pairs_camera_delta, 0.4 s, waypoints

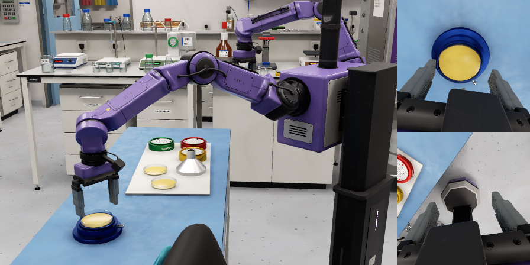R 192 -228 1958, 1 96 28, 70 -21 68, 94. L -270 193 1222, 1 96 28, 71 -20 67, 94. Camera 606, -1 -96 -28

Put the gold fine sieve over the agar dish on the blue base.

R: position x=+0 y=+0 z=+1 rotation rx=-0.1 ry=-0.1 rz=+0.0 | L: position x=+41 y=-53 z=+80 rotation rx=+0.0 ry=-0.4 rz=-0.1 grip=-44
